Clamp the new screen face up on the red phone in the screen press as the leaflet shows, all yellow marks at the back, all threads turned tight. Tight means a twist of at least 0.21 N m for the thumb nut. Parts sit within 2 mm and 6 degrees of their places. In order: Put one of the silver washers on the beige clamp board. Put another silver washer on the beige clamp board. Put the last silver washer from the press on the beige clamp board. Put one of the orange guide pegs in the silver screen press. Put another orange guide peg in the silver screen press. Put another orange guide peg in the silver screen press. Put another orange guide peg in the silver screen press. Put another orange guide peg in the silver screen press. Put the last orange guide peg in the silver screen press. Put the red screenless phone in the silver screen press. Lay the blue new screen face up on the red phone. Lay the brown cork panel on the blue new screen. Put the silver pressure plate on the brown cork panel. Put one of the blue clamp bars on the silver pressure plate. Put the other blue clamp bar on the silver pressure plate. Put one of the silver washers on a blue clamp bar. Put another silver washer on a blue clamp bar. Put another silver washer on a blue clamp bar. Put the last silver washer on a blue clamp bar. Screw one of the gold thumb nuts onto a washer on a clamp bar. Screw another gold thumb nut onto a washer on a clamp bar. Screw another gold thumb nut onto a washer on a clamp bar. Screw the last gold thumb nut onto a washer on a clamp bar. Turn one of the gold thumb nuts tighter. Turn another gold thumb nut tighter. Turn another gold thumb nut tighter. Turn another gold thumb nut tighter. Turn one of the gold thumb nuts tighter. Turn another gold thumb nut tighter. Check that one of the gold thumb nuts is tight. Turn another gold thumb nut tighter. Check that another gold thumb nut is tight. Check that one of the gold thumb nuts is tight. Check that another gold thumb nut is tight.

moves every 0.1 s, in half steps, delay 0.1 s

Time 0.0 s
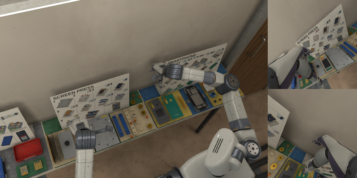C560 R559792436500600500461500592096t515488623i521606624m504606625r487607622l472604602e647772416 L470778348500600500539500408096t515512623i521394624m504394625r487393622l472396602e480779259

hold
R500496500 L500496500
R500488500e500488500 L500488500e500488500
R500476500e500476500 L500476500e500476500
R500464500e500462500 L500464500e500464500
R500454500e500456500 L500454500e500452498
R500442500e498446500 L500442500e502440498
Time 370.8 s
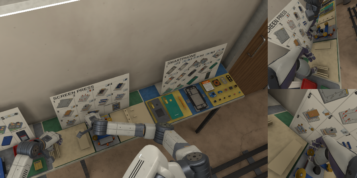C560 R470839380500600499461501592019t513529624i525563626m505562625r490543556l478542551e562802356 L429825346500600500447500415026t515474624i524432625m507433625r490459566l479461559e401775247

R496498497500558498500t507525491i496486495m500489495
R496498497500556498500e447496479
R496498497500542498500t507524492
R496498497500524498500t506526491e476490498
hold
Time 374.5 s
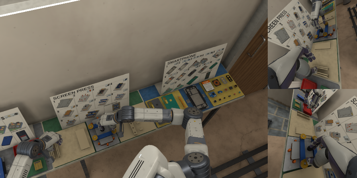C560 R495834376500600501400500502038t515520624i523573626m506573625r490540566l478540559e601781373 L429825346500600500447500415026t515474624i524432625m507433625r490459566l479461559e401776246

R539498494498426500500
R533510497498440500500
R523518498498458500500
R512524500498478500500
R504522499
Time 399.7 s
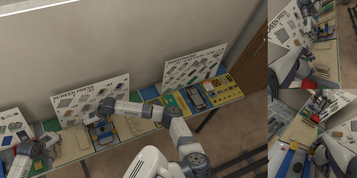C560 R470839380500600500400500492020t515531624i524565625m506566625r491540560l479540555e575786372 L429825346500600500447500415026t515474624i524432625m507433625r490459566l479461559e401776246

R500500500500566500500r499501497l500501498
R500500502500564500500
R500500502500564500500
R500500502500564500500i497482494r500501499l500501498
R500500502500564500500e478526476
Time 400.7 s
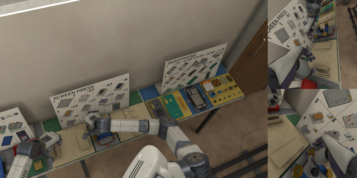C560 R470839380499600499443500582020t514530624i523564625m506565625r490543556l478542551e567799361 L429825346500600500447500415026t515474624i524432625m507433625r490459566l479461559e401775246

R500500502500558498500e451510478
R500500502500558498500
R500500500500558500500
R500500500500556500500t504533486i498484494m498483493
R502500500500546498500
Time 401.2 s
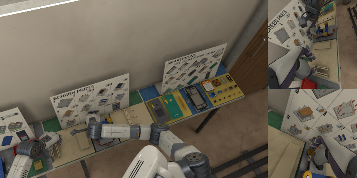C560 R470839380499600500487500599020t514529624i523564625m507565625r490543556l478542551e556801355 L429825346500600500447500415026t515474624i524432625m507433625r490459566l479461559e401776247

R502500500500526498500
hold
R502500500500502500500
hold
hold
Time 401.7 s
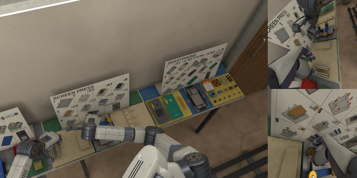C560 R470839380499600500504500600020t514530624i524564625m506565625r490543556l478542551e552801353 L429825346500600500447500415026t515474624i524432625m507433625r490459566l479461559e401776246

Rt505528489i498487495m500486494
Rt502512497i499495499m500494498
R502498500t500499500i500501500m500501500
Rt500497500i500503500m499503500
Rt500496500i500504500m500504500
Rt500492500i499508500m500508500r500500503l500499503
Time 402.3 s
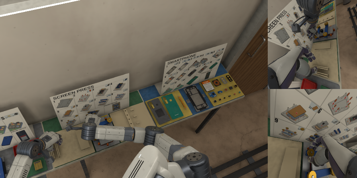C560 R470839380500600500504500600027t514526624i524567625m506568625r490543556l478542551e552801353 L429825346500600500447500415026t515474624i524432625m507433625r490459566l479461559e401776247

Rt501493500m500505500r500499504
Rt501496500i500504500m500502500r500498507l501498506
Rt501500500l500499503
Rr500501503l500500503
Rr500500502l500500502
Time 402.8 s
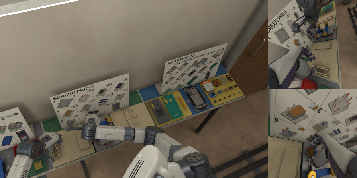C560 R470839380500600500504500600038t515520624i524573625m506573625r490541564l478540557e552801353 L429825346500600500447500415026t515474624i524432625m507433625r490459566l479461559e401776246

Rr500500502
R500498500
R500490500r500499501l501500501
R500480500500498500500r500499501
R508482499500482500500
R521490497500462500500l500499501e554498527
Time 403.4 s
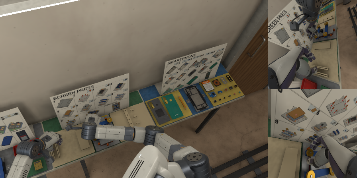C560 R470836380500600500500500600038t515520624i524573625m506573625r490540566l479540559e553801354 L429825346500600500447500415026t515474624i524432625m507433625r490459566l479461559e401776246

R535496496500442500500e583496538
R539496494500432500500e599492540
R543496495500426500500e603488537
R542496493500422500500e606480535
R542496493498422502500e600472532
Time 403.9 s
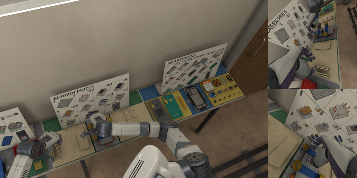C560 R479835378500600500448500585038t515520624i524573625m506573625r490540566l479539560e575798363 L429825346500600500447500415026t515474624i524432625m507433625r490459566l479461559e401775246

R542496493498422502500e596464532
R544498493498422500500
R543496495500422500500
R541496495500422502500
R541496495498422502500
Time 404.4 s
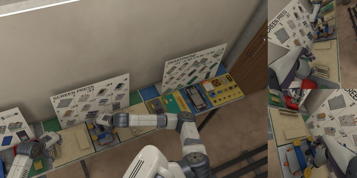C560 R490834377500600501407500536038t515520624i524573625m506573625r490540566l479539560e595789370 L429825346500600500447500415026t515474624i524432625m507433625r490459566l479461559e401776246

R542496493498422500500
R541496495498424500500
R541498495498424502500
R539500496498424502500
R533506497498436500500
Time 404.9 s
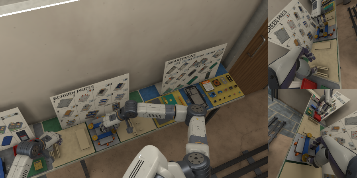C560 R500834375500600500404500474038t515520624i524573625m506573625r490540566l479539560e603779374 L429825346500600500447500415026t515474624i524432625m507433625r490459566l479461559e401776246

R523514496498452500500
R513522496500474500500
R506522499
R502518500
R500512500
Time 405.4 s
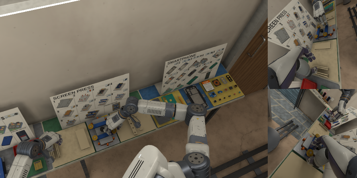C560 R503838375500600500412500453038t515520624i524573625m506573625r490540566l479539560e602780373 L429825346500600500447500415026t515474624i524432625m507433625r490459566l479461559e401776246

R500508500
hold
hold
hold
Rt500509500i500490500m500490500
Rt500512500i500488500m500488500
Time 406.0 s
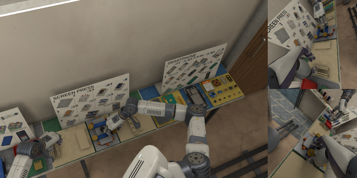C560 R503839375500600500412500453034t515522624i524571626m506571626r490540566l479539560e602780373 L429825346500600500447500415026t515474624i524432625m507433625r490459566l479461559e401776246

Rt500509500i500491500m500492500
Rt501506498i499498499m500498498r500500499l500500499
Rt502520493i498492497m500492495r500500497l501501498
Rt504532486i497485494m499485492l501500497
R500498500500512500500t504532485i497483493m499484492r500500497l501501497
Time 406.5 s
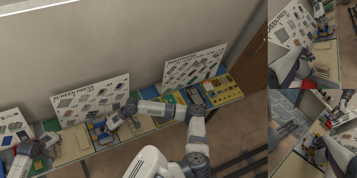C560 R503839375500600500412500453021t515530624i524566625m506566625r490540564l479539558e602780373 L429825346500600500447500415026t515474624i524432625m507433625r490459566l479461559e401776246

R500498500500540500500t504532486i497481493m500482493r500500497
R498498500500566500500r500500497l500500498
R498498500500576500500t506533486m500482493r500500497l500500498
R500498500500574500500t508534485r500500497l500500498
R500498500500568500500t510534485l500501498
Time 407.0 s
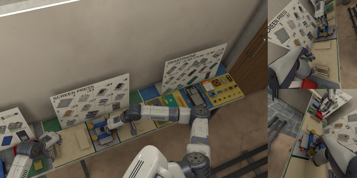C560 R503839374500600500400500498019t509531623i524564625m507565625r490540559l479540554e608782370 L429825346500600500447500415026t515474624i524432625m507433625r490459566l479461559e401776246

R500498500500566500500
R500498500500564500500t513534485m499482492r500501498l500501498
R500498500500564500500
R500498500500564500500e483538477
R500498500502560500500t515533485r499502499l500501499
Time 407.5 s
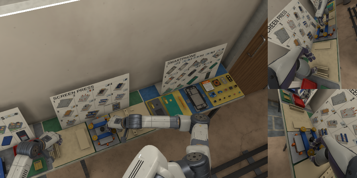C560 R503839374500600499413500548018t508531623i524564625m507565625r491541557l478541552e608791364 L429825346500600500447500415026t515474624i524432625m507433625r490459566l479461559e401775246

R500498500502544498500
R500498498500530498500
R500498498500522500500t516532485m498483492r500501500
R500498498500520500500
R500498498500520500500t517532485
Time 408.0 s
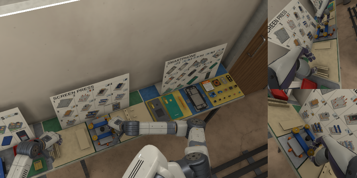C560 R503839374499600500428500570018t509531623i525564625m505565625r490543556l478542551e605796361 L429825346500600500447500415026t515474624i524432625m507433625r490459566l479461559e401775247

R500498500500520498500
R496498497500520500500t517532485i496481493m501487494
R495498495500520500500m501490496
R495498495500520500500
R495498495498520500500t517531486
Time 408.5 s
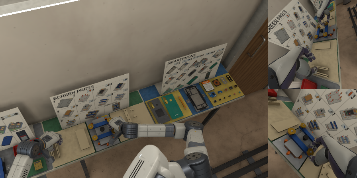C560 R504839375500600500440500580016t510532623i525565625m505561624r490543556l478542551e602799359 L429825346500600500447500415026t515474624i524432625m507433625r490459566l479461559e401775247

R495498495498520500500
R495498495500522500500t518530487m500491496e478510498
R495498495500520498500t518529487
R495498495500520498500t519529487i495481493m500492496
R494498497500520500500
